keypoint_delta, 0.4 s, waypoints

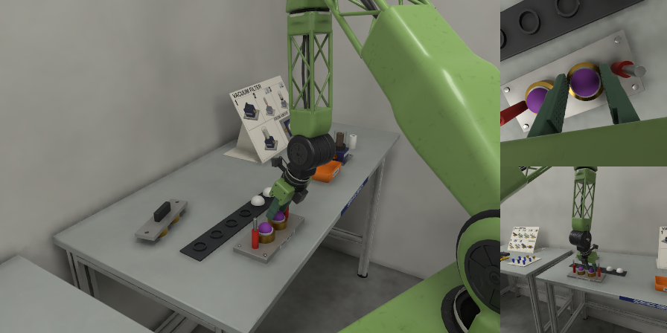R 69 562 924, -32 91 28, 66 0 75, 43. Camera 611, 0 41 91, 100 0 0

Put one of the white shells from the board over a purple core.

R500490500494500493506500507
